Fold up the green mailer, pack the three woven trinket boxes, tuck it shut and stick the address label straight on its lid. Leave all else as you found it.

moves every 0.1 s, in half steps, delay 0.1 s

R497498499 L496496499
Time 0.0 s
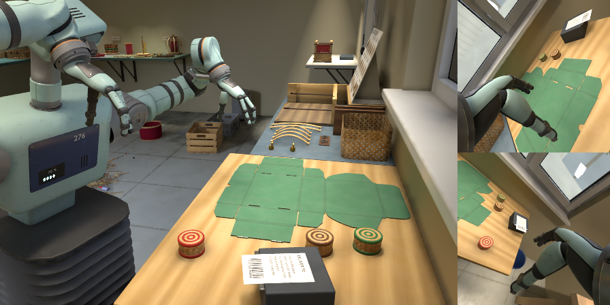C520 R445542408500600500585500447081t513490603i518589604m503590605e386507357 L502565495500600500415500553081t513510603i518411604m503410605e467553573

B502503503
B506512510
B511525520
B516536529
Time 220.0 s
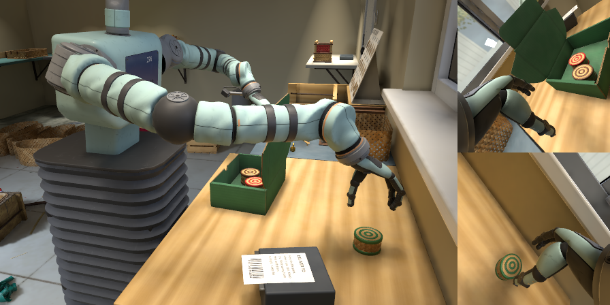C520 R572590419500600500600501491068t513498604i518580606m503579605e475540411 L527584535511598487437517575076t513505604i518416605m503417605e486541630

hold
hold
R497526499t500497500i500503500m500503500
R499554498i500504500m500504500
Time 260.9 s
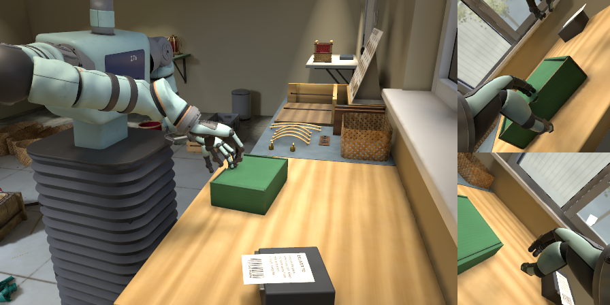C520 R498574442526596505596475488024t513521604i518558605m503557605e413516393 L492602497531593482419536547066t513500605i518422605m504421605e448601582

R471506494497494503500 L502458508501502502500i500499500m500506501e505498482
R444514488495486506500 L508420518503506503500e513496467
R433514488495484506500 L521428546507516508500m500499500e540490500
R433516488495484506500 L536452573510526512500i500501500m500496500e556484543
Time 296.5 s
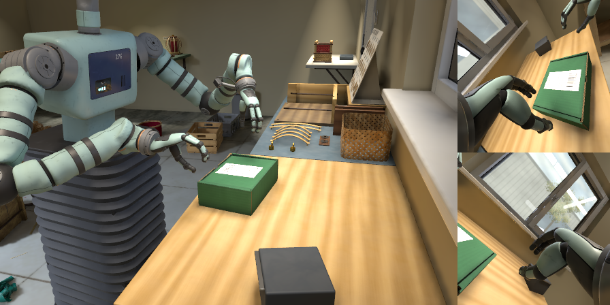C520 R479580453568570480565429471037t512514604i517563605m503564605e376578425 L514577519493599487452508587061t513498605i517425605m503424605e479577598

L525484551495480506500e498494532
R501498502
hold
L497498499
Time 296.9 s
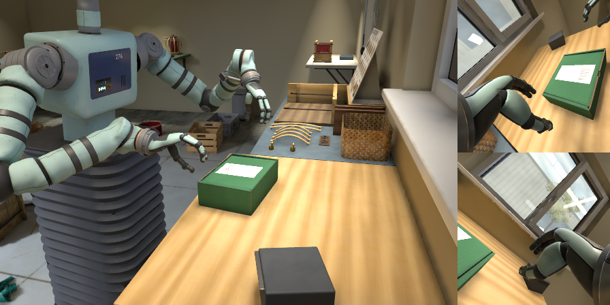C520 R479579452568570480565429471036t512515604i517563605m503564605e374577424 L519574528491598483441509580061t513498605i517425605m503424605e478576605

hold
hold
hold
R499498504
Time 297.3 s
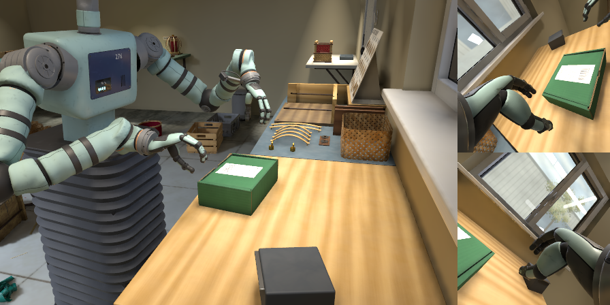C520 R479579452568570480565429471036t512515604i517563605m503564605e374577424 L518574528491598483441509580061t513498605i517425605m503424605e478576606

hold
hold
R496496501
hold
hold
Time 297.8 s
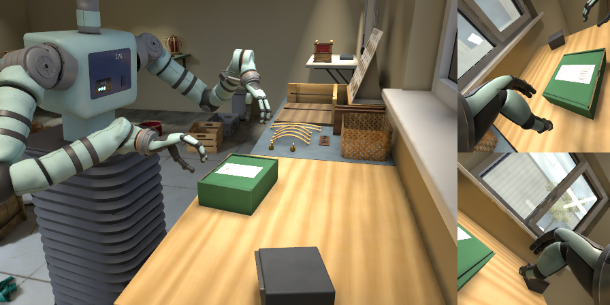C520 R479580453568570480565429471036t512515604i517563605m503564605e374577424 L519574528491598483441509580061t513498605i517425605m503424605e478576605

hold
hold
hold
hold
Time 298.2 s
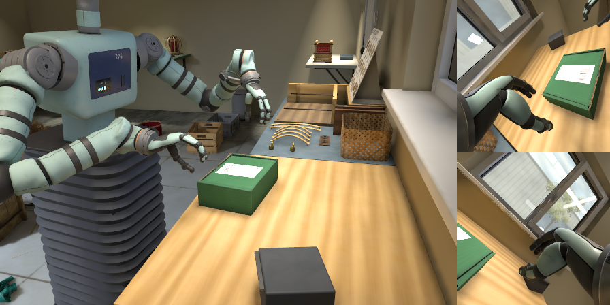C520 R479579453568570480565429471036t512515604i517563605m503564605e374577424 L518574528491598483441509580061t513498605i517425605m503424605e478576605

hold
hold
hold
hold
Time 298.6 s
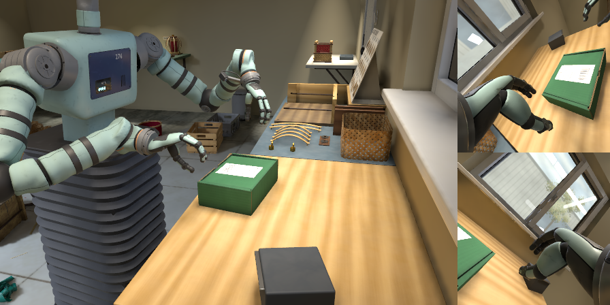C520 R479579453568570480565429471036t512515604i517563605m503564605e374577424 L518574528491598483441509580061t513498605i517425605m503424605e478576605

done
